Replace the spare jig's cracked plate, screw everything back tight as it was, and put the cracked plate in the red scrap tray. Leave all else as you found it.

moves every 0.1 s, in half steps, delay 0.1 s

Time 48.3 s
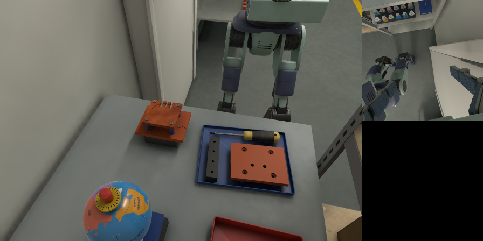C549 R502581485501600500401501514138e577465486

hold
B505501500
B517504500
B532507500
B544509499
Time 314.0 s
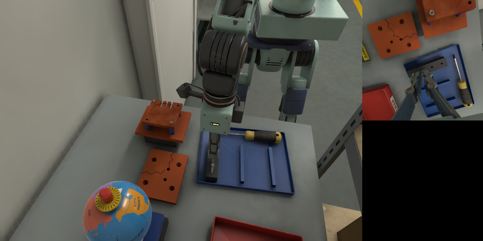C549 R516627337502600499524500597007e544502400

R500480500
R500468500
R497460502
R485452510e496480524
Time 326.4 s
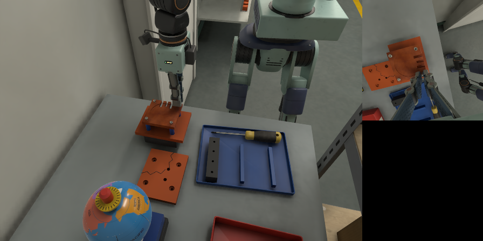C549 R493618375502600499524500597007e537490423

hold
hold
R501502502
R501500502
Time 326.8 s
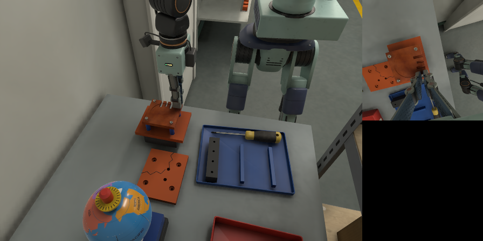C549 R493619375502600499524500597007e537490423

R503498500
hold
R502502499
R500508500
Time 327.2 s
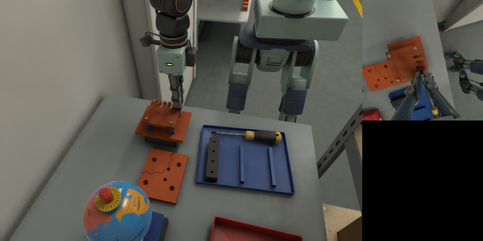C549 R494619375502600499524500597007e537490423

hold
hold
R500502500
R500500500
R498498501
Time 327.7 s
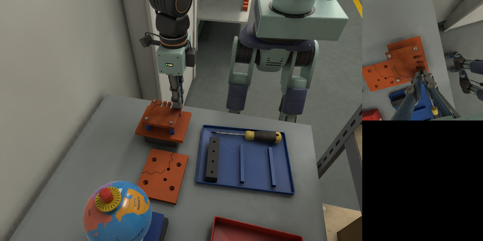C549 R493619375502600499524500597007e537490423

hold
R497502500
R497508500
hold
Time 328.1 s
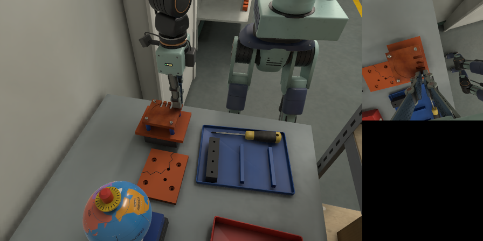C549 R493620375502600500524500597007e536491423

hold
hold
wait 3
R500498500500500500510
hold
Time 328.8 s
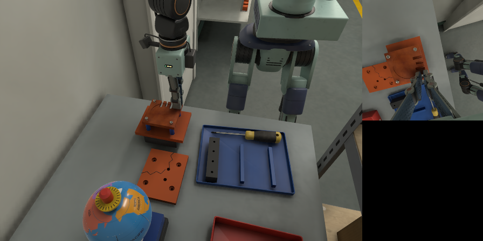C549 R493620375502600500524500597007e536491423

hold
hold
R500498500
R500488500
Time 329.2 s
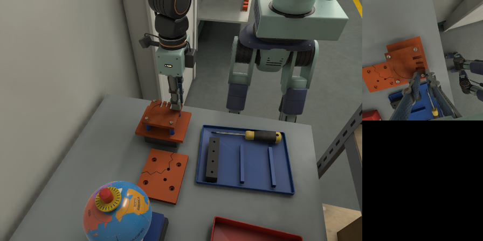C549 R493619375502600500524500597017e536491423

R509478498
R525474493503498500500
R549478484504496499522e523482494
R576486473507496499500e533482487
